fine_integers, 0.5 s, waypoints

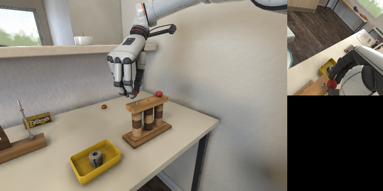R 562 11 202, 1 0 -100, -32 95 0, 20, tips 21 43 176, 34 85 178, 9 83 177, -14 61 79, -31 59 72. Base. Camera 186 276 360, 72 -60 -36, -65 -76 -1
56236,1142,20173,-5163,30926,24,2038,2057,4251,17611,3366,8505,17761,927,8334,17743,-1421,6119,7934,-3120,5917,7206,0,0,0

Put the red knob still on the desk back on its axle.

55332,910,19692,-5163,30929,26,485,2101,5397,17313,3254,7910,17568,903,7817,17533,-1441,6160,7901,-3049,5885,7255,-1,-1,2
